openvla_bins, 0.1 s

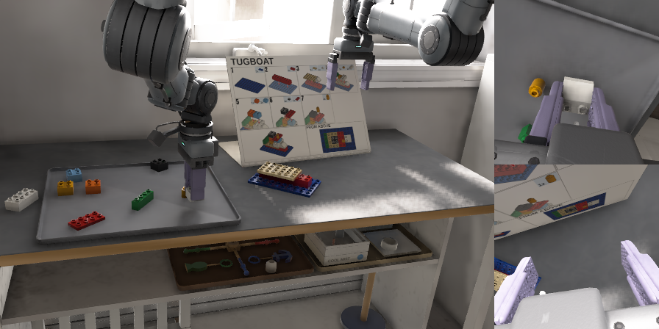R 276 -217 1311, -6 92 38, 95 -6 30, 94. L -113 55 1030, -6 92 38, 40 37 -84, 30. Base. Camera 486, 6 -92 -38

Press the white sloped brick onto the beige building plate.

128 128 128 128 128 128 255 141 118 132 127 137 132 1 128 128 128
